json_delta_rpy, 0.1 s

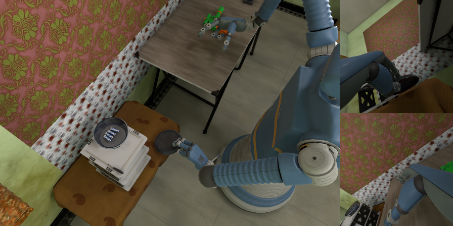R 576 -418 483, 38 85 -36, 91 -42 -2, 154, tips 26 -18 196, 41 167 199, 11 168 200, -18 65 107. L 602 141 68, 91 -18 -37, -36 8 -93, 10, tips 27 -57 196, 42 -93 199, 11 -93 199, -18 -69 90. Camera 460 731 1587, 15 -46 -87, -94 -33 1

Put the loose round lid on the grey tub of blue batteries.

{"left": {"position": {"x": -4.7, "y": 0.7, "z": 7.9}, "rotation": {"roll": -0.1, "pitch": -1.0, "yaw": 0.1}, "grip": 0.00}}
